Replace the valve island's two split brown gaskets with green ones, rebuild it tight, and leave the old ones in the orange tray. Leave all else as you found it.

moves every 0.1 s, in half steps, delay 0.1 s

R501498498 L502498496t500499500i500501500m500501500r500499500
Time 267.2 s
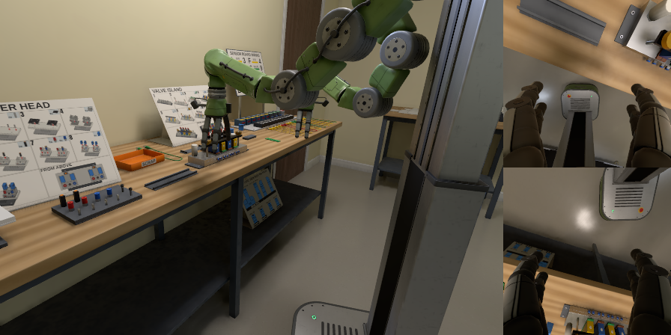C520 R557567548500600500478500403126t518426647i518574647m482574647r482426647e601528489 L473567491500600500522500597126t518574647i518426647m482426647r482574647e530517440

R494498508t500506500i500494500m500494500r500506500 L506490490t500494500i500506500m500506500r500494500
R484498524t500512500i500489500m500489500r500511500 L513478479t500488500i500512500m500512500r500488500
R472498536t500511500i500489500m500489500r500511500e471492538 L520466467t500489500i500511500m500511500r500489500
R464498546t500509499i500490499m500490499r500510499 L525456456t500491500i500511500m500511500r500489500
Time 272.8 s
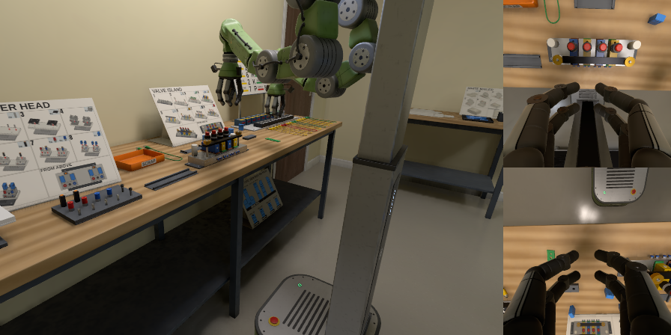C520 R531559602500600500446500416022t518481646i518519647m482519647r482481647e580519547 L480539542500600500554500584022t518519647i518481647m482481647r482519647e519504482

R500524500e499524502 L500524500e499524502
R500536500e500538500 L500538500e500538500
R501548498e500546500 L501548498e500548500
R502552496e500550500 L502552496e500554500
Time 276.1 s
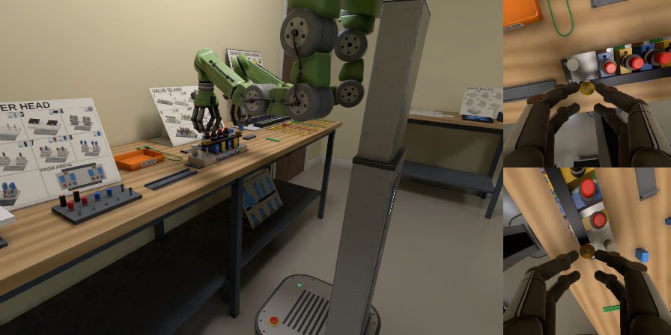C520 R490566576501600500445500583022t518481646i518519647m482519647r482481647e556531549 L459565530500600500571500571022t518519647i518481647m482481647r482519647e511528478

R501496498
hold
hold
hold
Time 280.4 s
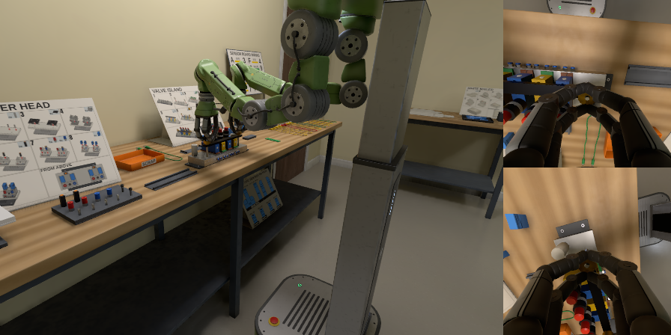C520 R488574575500600500577500436000t519495644i518507646m482505645r482494646e559527548 L459574530500600500459500409000t520501643i518495646m482496645r482505645e510540479

R504504502500386500500e499508502 L503506499500386500500
R504506502500386500500 L503506499501384498500
R504506502500386500500 L503506499501384498500
R504506502501384498500 L503506499500386500500
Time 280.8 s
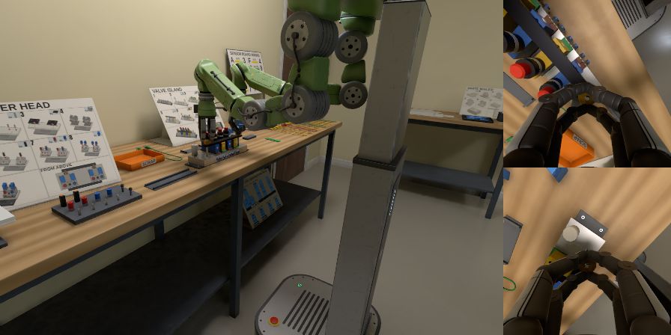C520 R488574575500600500599500514000t519495644i518507646m482505645r482494646e559527547 L459574530500600500541500409000t520501643i518495646m482496645r482505645e510540479

R502506501501384498500e495512502 L503506499498386499500e507478494
R502506501498388499500e495524502 L503506499498388499500e507474494
R503506499498408499500 L503506499500406500500
R503506499500430500500 L503506499500430500500
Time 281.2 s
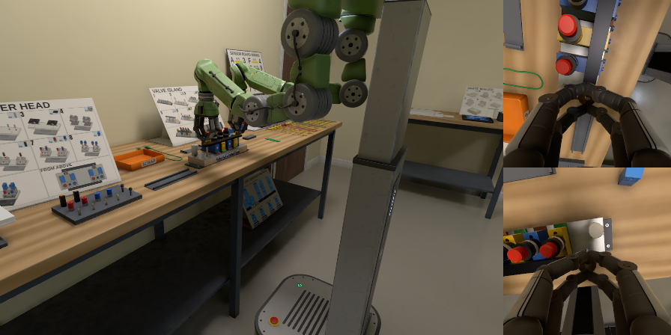C520 R488574575500600500556500583000t519495644i518507646m482505645r482494646e559527548 L459574529500600500595500469000t520501643i518495646m482496645r482504645e511536479

R503506499500460500500 L503506499500460500500
hold
hold
hold
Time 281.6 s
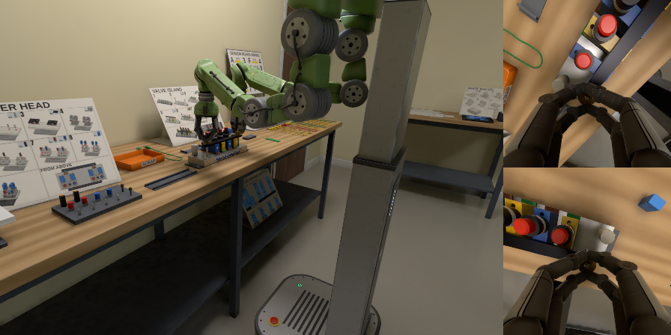C520 R488574575499600500526500597000t519495644i518507646m482505645r482494646e559526547 L459574529500600500600500502000t520501643i518495646m482496645r482504645e511538479

Rt500503499i500491496m500492496r500510495 L502506501t499501500i500509495m500507496r500492496
R503504499t500495501i500501499m500502499r500499498 Lt499509503i500498499m500496500r500503500
Rt500490502i500508501m500510501r500491500 Lt499514504i500490501m500489502r500511501
Rt499489502i500509501r500490501 Lt499515504i500488501m500487502r500512501
Rt499491502i500510502m500510502r500490502 Lt499511502i500488502m500487502r500512502
R503500499500498500500i500505501r500495501 Lt499504501m500493501r500508501
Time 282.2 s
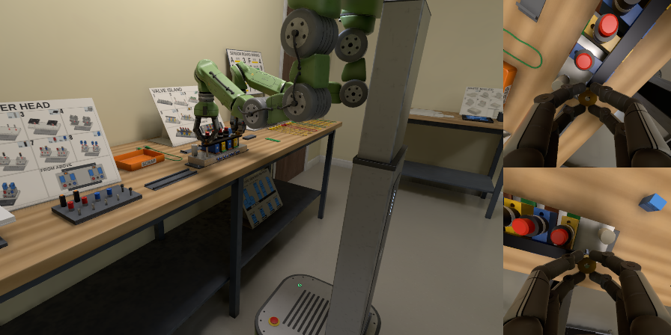C520 R488575575500600500526500597007t519488646i518511646m482510645r482489646e559526547 L459575529500600500600500502005t519511646i518490645m482491645r482509645e511538479

Rt501500500i500501500m500502500r500499500 Lt499500500i500499500m500499500r500501500
Rt500502500 Lt500498500i500501500
R503498499m500499500 Lm500502500
L503498499i500501500
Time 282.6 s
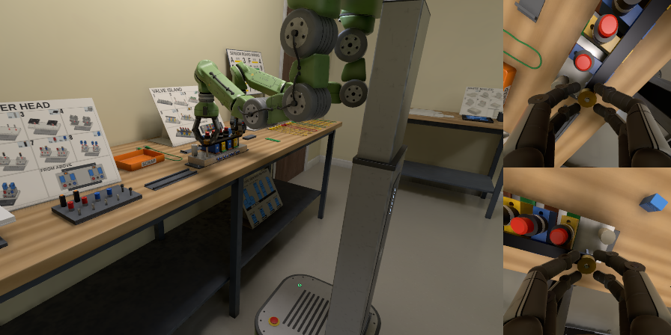C520 R488575575500600500525500597018t519483647i518517647m482517646r482483647e559526547 L459575530500600500600500502019t518517647i518483647m482482647r482518646e511538479

R500496500 L503496499r500499500
R503494499500504500500 L501494498500502500500
R503488499500520500500 L501488498500520500500
R503482499500542500500 L503480499500542500500
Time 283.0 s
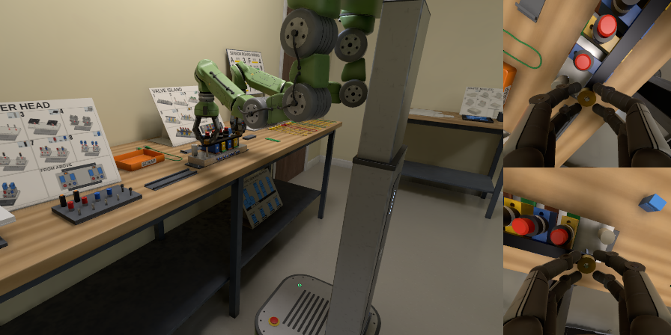C520 R488574575500600500526500596017t518484647i518517647m482516647r482483647e559526547 L459574530500600500600500501016t518516647i518484646m482484647r482516646e511538479

R501478498500574500500 L503480499500574500500
R501482498500602500500 L503482499500602500500
R503490499500616500500 L501488498500616500500
R503496499501620498500 L501496498500620500500
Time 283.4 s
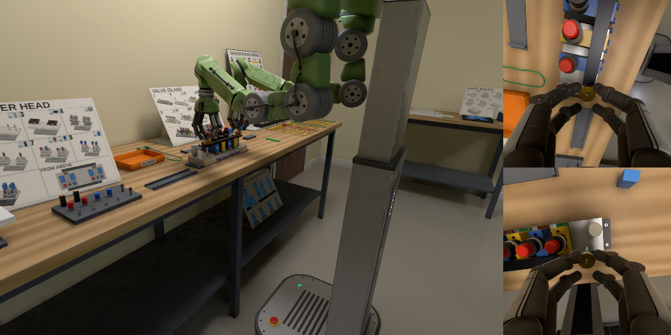C520 R488571575500600500563500578017t518484647i518517647m482516647r482483647e558527548 L459571530500600500592500461016t518516647i518484646m482484647r482516646e511533478

R503498499501620498500 L503498499500618500500
R501500498500618500500 L503498499500618500500
R501500498500618500500 L501500498500618500500
R503498499500618500500 L501500498500618500500
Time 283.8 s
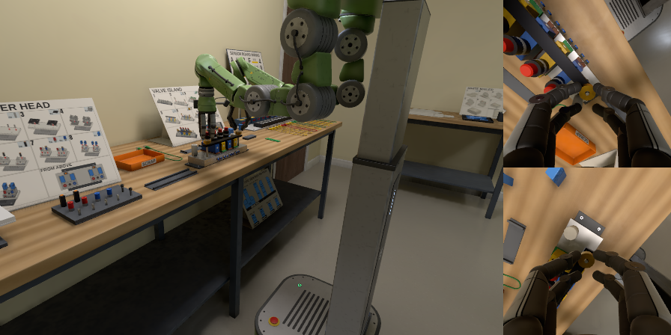C520 R489570575500600500600500501017t518484647i518517647m482516647r482483647e557531548 L459570530500600500528500404016t518516647i518484646m482484647r482516646e512528477

R503500499500618500500 L503498499500618500500e500490500
R502500501500618500500 L503498499500618500500e499498502
R501500498500618500500e495504502 L503500499500618500500e499502502
R501498498501618498500e498494499 L501498498500618500500e497502501
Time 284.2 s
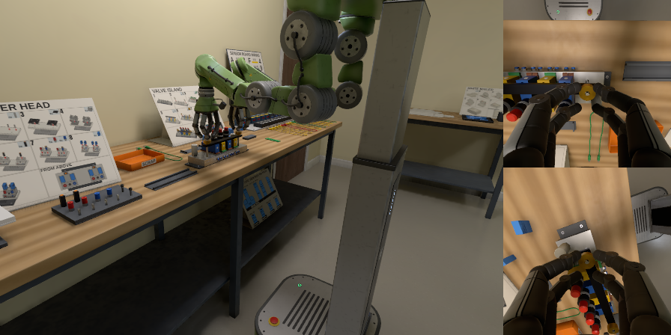C520 R489570575500600500555500417017t518484647i518517647m482516647r482483647e556536549 L459570530500600500435500424016t518516647i518484646m482484647r482516646e512526477

R503500499501618498500 L501500498500618500500
R503500499500618500500e495500502 L503500499500620500500e499500502
R503500499500618500500e499498502 L503500499500620500500e499506502
R503498499500618500500 L501498498502618501500
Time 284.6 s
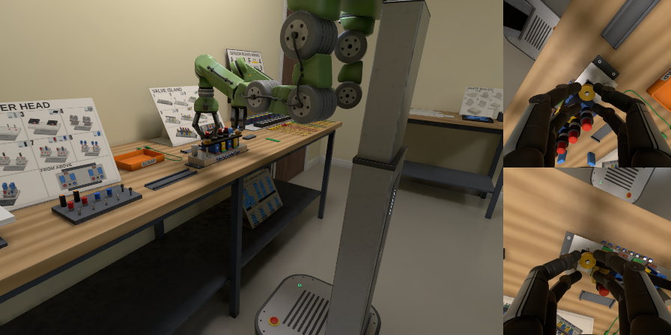C520 R489570575500600500471500404017t518484647i518517647m482516647r482483647e556535549 L459570529501600500400501502016t518516647i518484646m482484647r482516646e512526477

R503500499500618500500 L503498499502618501500
R501500498500618500500 L503500499500618500500
R501498498500618500500e507472499 L501500498500618500500e494510504
R503498499500618500500e507470499 L500498500502618501500e494524504
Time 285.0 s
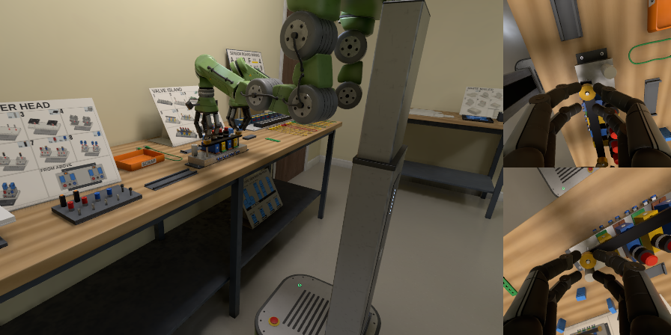C520 R489571575500600500408500462017t518484647i518517647m482516647r482483647e556536549 L459571530500600500438501578016t518516647i518484646m482484647r482516646e513523476

R503500499502620501500e502490501 L503498499502618501500e497512501
R503500499502620501500e502504501 L503500497500618500500e499502502
R501500498502620501500e503494499 L501502498500620500500e499502502
R501506498500614500500t500504500i500497500m500497500r500503500 L501506498500614500500t500497500i500502500m500503500r500498500
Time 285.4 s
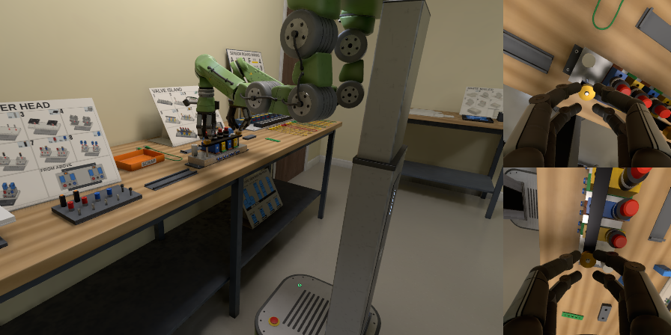C520 R489570575501600500412500547017t518484647i518517647m482516647r482483647e557532548 L459570530500600500521500598016t518516647i518484646m482484647r482516646e512526477

R503514499499588502500t500506500i500495500m500495500r500505500 L503514499500590500500t500495500i500505500m500505500r500496500
R502520501499558502500t500506500i500495500m500495500r500505500 L503522499500558500500t500495500m500505500r500496500
R502518501500530500500t500506500i500495500m500495500r500506500 L503518499502530501500t500495500i500505500m500505500r500496500
R503512499t500506500i500495500m500495500r500506500 L503512499t500495500i500505500m500505500r500496500
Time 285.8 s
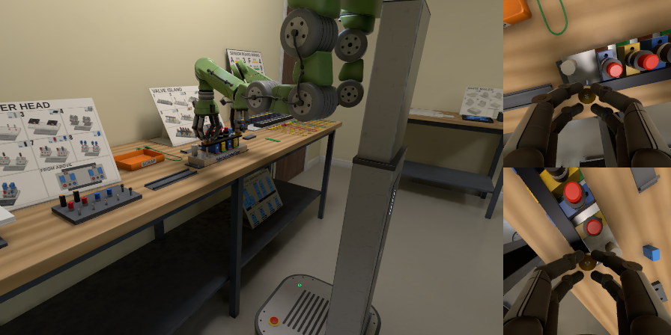C520 R489573575500600500460500591007t518490647i518513647m482512647r482487647e557535548 L459574530501600499577500564008t518511647i518487647m482488647r482513646e513526477

R503508499i500495500m500495500r500506500 L501506498t500495500i500505500m500505500r500496500
R504504500500496500500t500504499i500494500m500495500r500506500 L503504499500494500500t500495500i500499500m500506500r500496500
R504502502500474500500t500505498i500495498m500496498r500504498 L503502499500472500500t500497499i500503499m500503499r500498499
R502504501500446500500t500509496i500489495m500489495r500511495 L503502499500446500500t500494496i500509496m500509495r500492496
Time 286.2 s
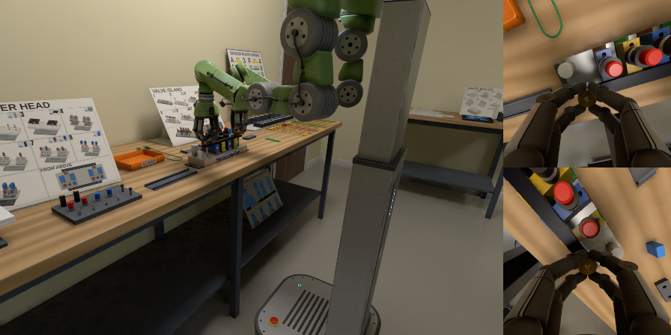C520 R488575575500600500463500593000t519493648i518509648m482509647r482492648e557537548 L459575529500600500579500561001t519507648i518491647m482492647r482510647e513527476

R503502499500416500500t499513494i500483491m500484492r500517491 L501500498500416500500t499488494i500517493m500517492r500485493
R503500499500394500500t499513494i500482491m500484492r500518491 L502498501500396500500t499487494i500518492m500518491r500484493
R503500499500384500500 L502498501500386500500m500516492
R504498500500382500500t499509495 L503498499500384500500i500515493
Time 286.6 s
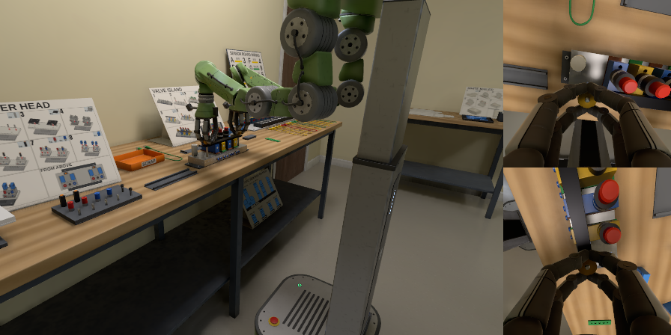C520 R488576575500600500419500559000t520498646i518507646m482505646r482494646e557534548 L459576529500600500534500594000t519504646i518495645m482495646r482506645e513530477

R503498499500384500500t499509495 L503498499500384500500
R503498499499384502500 L502498501498384499500
R503498499499384502500e502492501 L502498501498384499500e495510507
R503498499500384500500e499500502 L503498499499384502500e497502503
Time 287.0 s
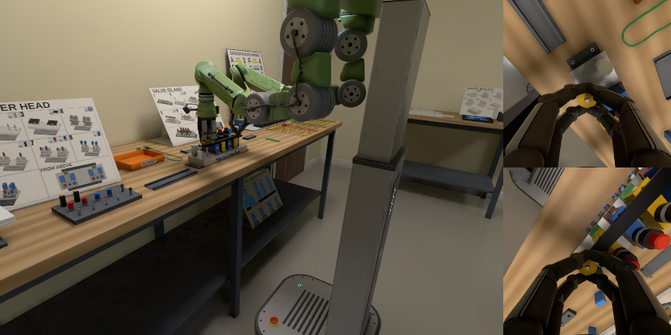C520 R488575575500600500403500476000t520500645i518507646m482504645r482495646e559531548 L459576529500600500450500587000t519503646i518495645m482495646r482506645e512534477

R503498499500384500500e496504500 L503498499499384502500e499498502
R503498499500384500500 L503498499500386500500
R503498499500384500500e500494500 L503498499500384500500e497500503
R504498500500384500500e497500501 L502498501500384500500e497494501
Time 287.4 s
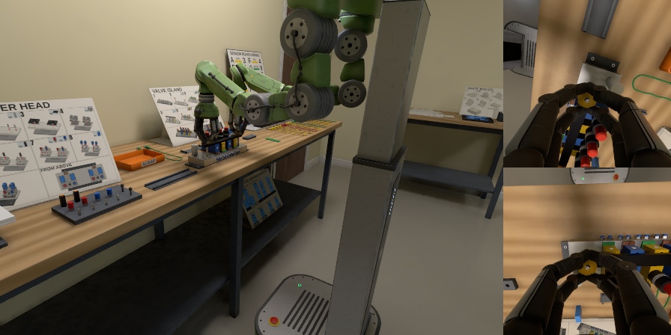C520 R488575575500600500455500411000t520500645i518507646m482504645r482495646e559530548 L459576529500600500402500519000t519503646i518495645m482495646r482506645e512535478

R504498500500384500500e497504501 L503498499500384500500e497494501
R504498500500384500500e497504501 L501498498500384500500e497500503
R504498500500384500500e497504501 L501498498500384500500e497500503
R504498500500384500500 L503498499500382500500
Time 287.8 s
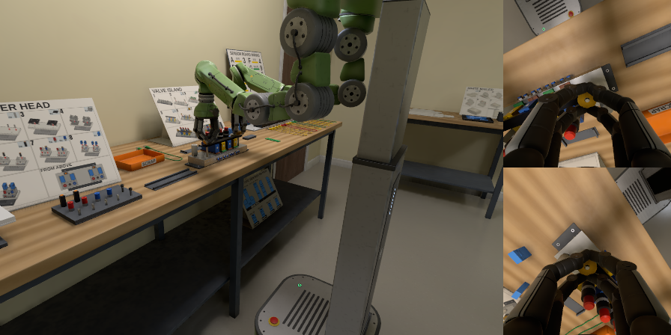C520 R488575575500600500539500408000t520500645i518507646m482504645r482495646e558531548 L459576530500600500422500438000t520503646i518495646m482495646r482505645e512535478

R504498500500384500500e500494500 L503498499500382500500e497502503
R504498500500384500500e499500502 L503498499500384500500e499494502
R504498500500384500500e497504501 L503498499500384500500e499494502
R504498500499384502500e497504501 L503498499500384500500e497498501
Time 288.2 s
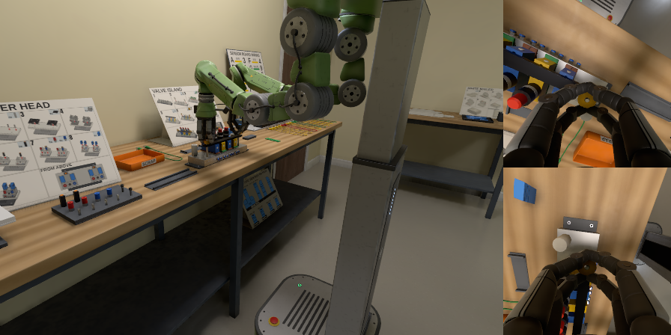C520 R488575575501600500595499470000t520500645i518506646m482504645r482494646e558530548 L459575530500600500497500400000t520503646i518495646m482495646r482505645e512535478

R504498502499384502500 L503498499500384500500
R502498501502384501500 L503498499500384500500
R503498499502384501500 L503498499500384500500
R503498499500388500500e500488500 L503498499500388500500
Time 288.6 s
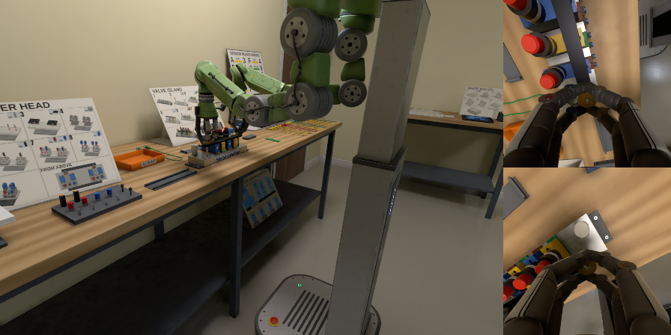C520 R488575575500600500585500553000t520500645i518506646m482503645r482494646e559529548 L459575530500600500574500433000t520503646i518495646m482495646r482505645e511537478

R503498499498406499500 L503498499500406500500
R503498499500428500500 L503498499500430500500
R503498499499460502500 L503498499500462500500
Rt498506497i500486494m500489495r500514493 Lt499492496i500512494m500513494r500489495
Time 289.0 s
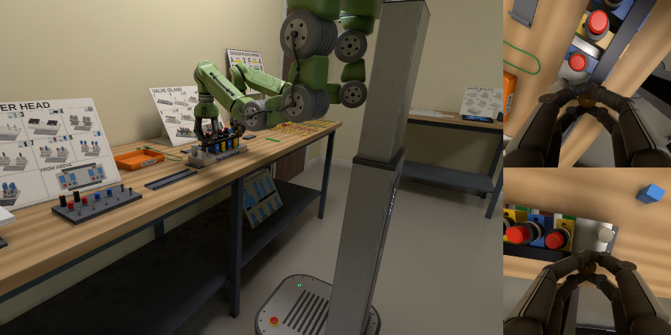C520 R488575575501600500531500595000t520500645i518506646m482503645r482494646e559526547 L459575529500600500600500496000t520503646i518495646m482495646r482505645e510540479

Rt498505498i500489495m500492496r500512494 L503498499500498500500t499494497i500510495m500511495r500491496
hold
Lr500491496
Rt499503498i500490496m500492497r500511495 Li500510496m500511495
Rt499499499i500494497m500497498r500506497 Lt499498498i500505497m500506497r500496498
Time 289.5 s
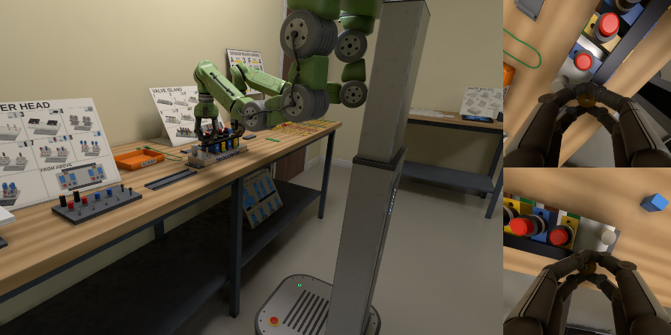C520 R488575575500600500526500597000t520500645i518507646m482504645r482494646e560526547 L459575529500600500600500502000t520504646i518495646m482495646r482506645e510540479

Rt499491500i500503499m500505500r500497499 Lt499506500i500496500m500497499r500504500
R503498499t499486501i500508500m500511501r500491500 L503498499t499511501i500490501m500490501r500509501
Rt498486502i500509501m500512502r500491501 Lt499511501i500490501m500490501r500510501
Rt498490502i500508501m500511502r500491501 Lt499509501i500490501m500490501r500509501
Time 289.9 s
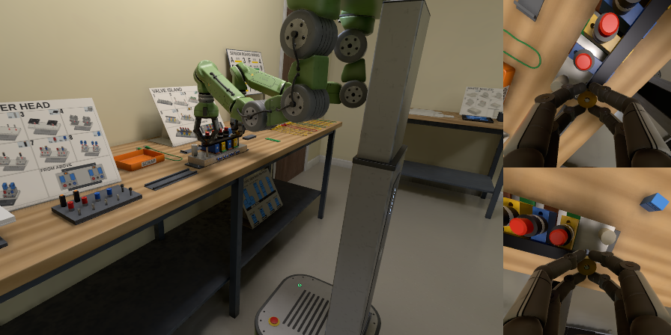C520 R488575575500600500526500597002t520491645i518510646m482508645r482491646e560526547 L459575529500600500600500502003t519510646i518491646m482491646r482509645e510540479

Rt499496500i500504500m500505500r500496500 Lt500503500i500495500m500496500r500504500
Rt500500499i500501500m500501500r500499500 Li500499500m500499500r500501500
Rt500502500m500499500r500501500 Lt500499500i500501500m500501500r500499500
Re495508502 Lt500499500
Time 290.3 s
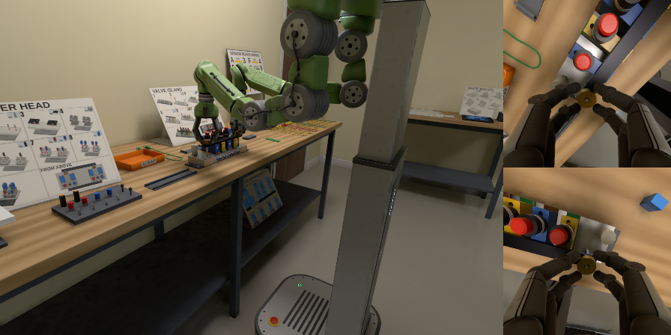C520 R488575575500600500526500597018t518483646i518517647m482517647r482483647e559526547 L459575530500600500600500502019t519517647i518483646m482483647r482517646e510540479

L503496499i500501500
R503496499 L503494499
R503492499500502500500 L503492499500504500500
R503486499500520500500e497500501 L501490498500520500500e500482500
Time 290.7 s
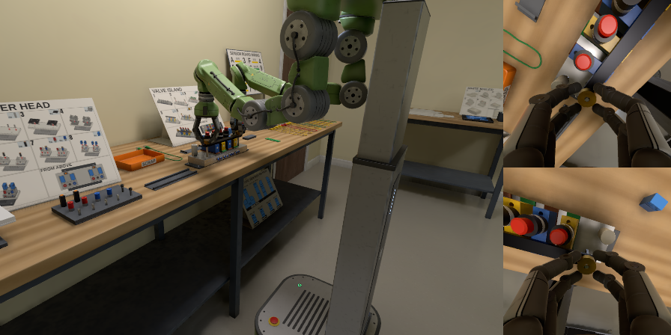C520 R489575575500600500526500597016t518484647i518516647m482516647r482484647e559527547 L459575530500600500600500502017t519516647i518484646m482484647r482516646e510540479

R501480498500542500500 L501482498500542500500
R501480498500574500500 L503478499500574500500
R503482499501602498500 L503482499500602500500
R503488499501616498500 L501488498500616500500
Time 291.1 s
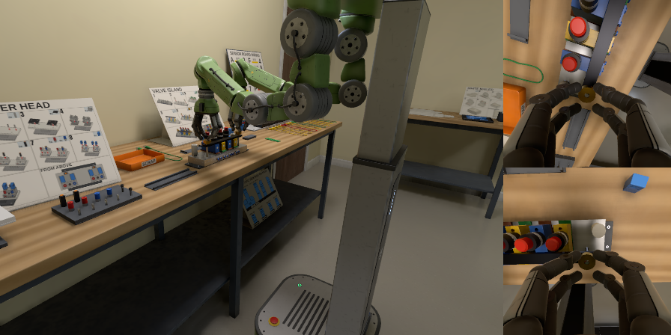C520 R488571575500600500563500578016t518484647i518516647m482516647r482484647e559527548 L459571530500600500592500461017t519516647i518484646m482484647r482516646e511535479

R501496498500618500500 L501494498500618500500
R500500500500618500500 L503498499500618500500
R502498501500620500500 L503498499502620501500
R503498499500620500500 L501498498502620501500
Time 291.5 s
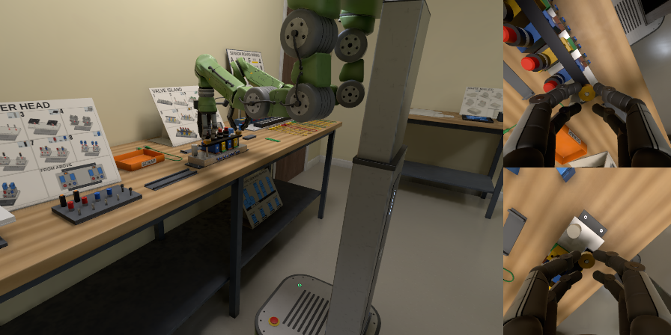C520 R488570575500600500600500501016t518484647i518516647m482516647r482484647e557531548 L459570530500600500528500404017t519516647i518484646m482484647r482516646e512530478

R503500499501618498500 L501500498500618500500
R503498499501618498500 L503498499500618500500
R501498498500618500500 L503498499500618500500e499492502
R501500498500618500500 L503500499500618500500
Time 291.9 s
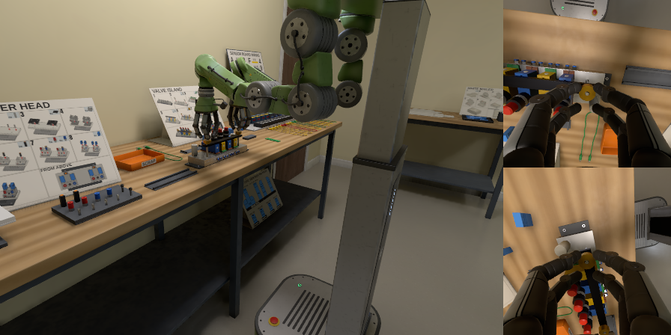C520 R489570575500600500564500423016t518484647i518516647m482516647r482484647e556535549 L459570530500600500443500418017t519516647i518484646m482484647r482516646e512526477

R503498499500618500500 L503500499500618500500e497502503
R503498499500618500500 L503498499500618500500e497506503
R503500499500618500500 L501498498499618502500
R501498498500618500500 L501498498502618501500
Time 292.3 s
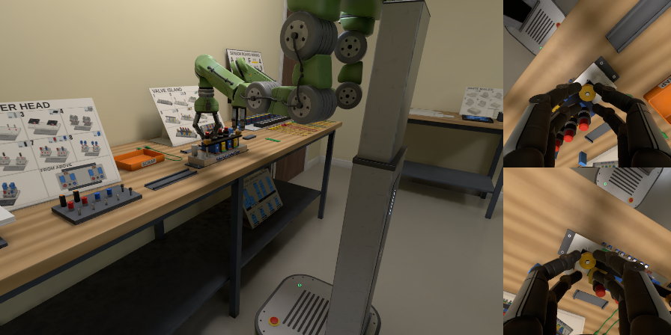C520 R489570575500600500482500402016t518484647i518516647m482516647r482484647e556536549 L459570530500600500400500491017t519516647i518484646m482484647r482516646e512526477

R501498498500618500500 L503498499500618500500
R503498499500618500500e505468498 L503498499500618500500e496510505
R503498499500618500500 L502498501500620500500e496522505
R501500498500620500500e499498502 L501500498502618501500e497512501
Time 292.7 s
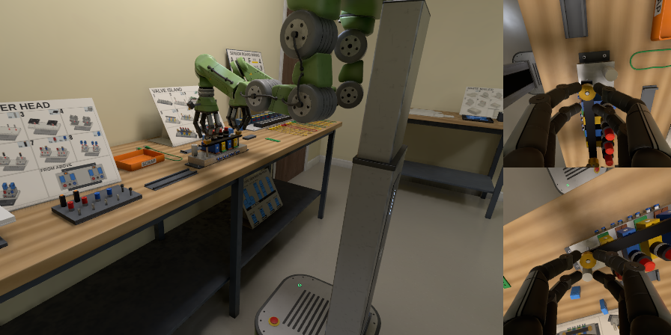C520 R489570575500600500419501442016t518484647i518516647m482516647r482484647e556533548 L459570530501600500422501563017t519516647i518484646m482484647r482516646e513524477

R501500498500620500500e495502502 L503500499500618500500e500504500
R500496500500620500500e497496501 L501496498500618500500e497500501
R503500499500618500500 L503500499500618500500
R503502499502618501500e502496501 L503502499502618501500e498498499
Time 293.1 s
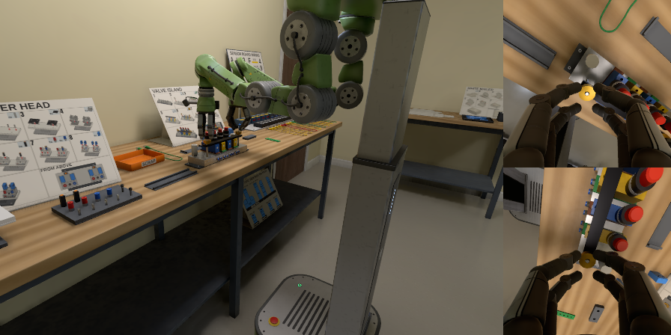C520 R488570575501600500407501537016t518484647i518516647m482516647r482484647e556533549 L459570530500600500510500599017t519516647i518484646m482484647r482516646e512526477

R503506499502614501500t500504500i500497500m500497500r500503500e505494498 L503506499500614500500t500497500i500502500m500503500r500498500e500506500
R503512499499588502500t500506500i500495500m500494500r500505500 L501514498500590500500t500495500i500505500m500505500r500496500
R503520499500560500500t500506500i500495500r500505500 L501520498500560500500t500495500m500505500r500496500
R500518500500532500500t500506500i500495500m500494500r500506500 L501516498502530501500t500495500i500505500m500505500r500496500
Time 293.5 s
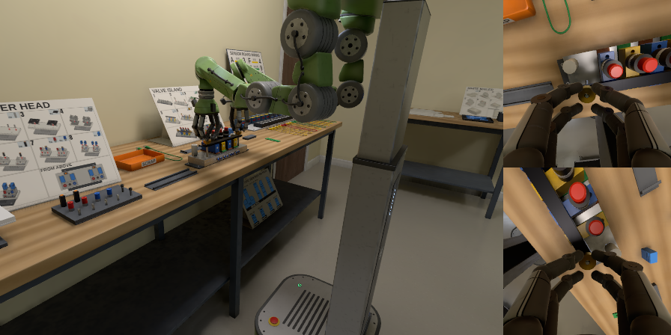C520 R489572575500600500451500587010t518488647i518514647m482514647r482486647e557534548 L459572530500600499571500570012t519514647i518486646m482486647r482515646e513526477

R501512498t500506500i500495500m500494500r500506500 L503512499t500495500i500505500m500505500r500496500
R504508500i500495500m500494500r500506500 L503508499t500495500i500505500m500505500r500496500
R504504500502494501500i500494499r500505499 L503504499500496500500t500495500i500505500m500506500r500501500
R502504501500472500500t500505498i500494498m500493498r500506498 L503502499498474499500t500497498i500504498m500505497r500497498
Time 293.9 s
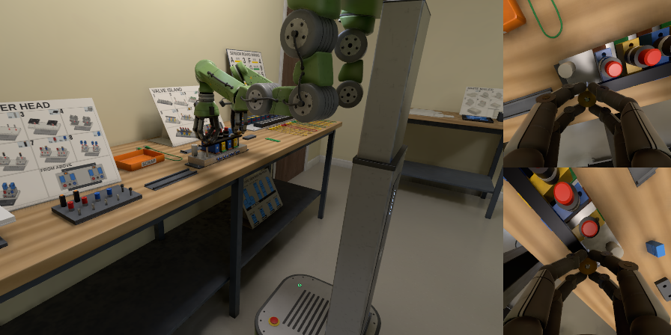C520 R488575575500600500464500593001t519493648i518510647m482509648r482492647e557536548 L459575529500600500580500560001t519508647i518491647m482490647r482510647e513527476

R502504501500446500500t500510496i500488495m500487494r500512495 L503502499498446499500t499494496i500510495m500510494r500490496
R504502502500416500500t499513494i500483492m500483491r500517491 L502500501500416500500t499487494i500517492m500518491r500483493
R503500499500394500500i500483492 L503498499502394501500i500517492r500484493
R503500499500384500500t499511494i500482491m500484491r500519490 L503498499500386500500i500515493
